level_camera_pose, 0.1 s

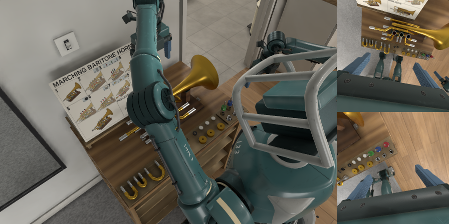R 367 792 764, -5 100 4, 90 3 43, 110. L -66 547 619, 0 100 0, 77 0 64, 110. Base. Camera 1037, -2 80 60, 100 3 0
R592698441495600504590503543110 L483637405500600500577500564110 B500500500

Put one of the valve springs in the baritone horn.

R584707439494600505587503550110
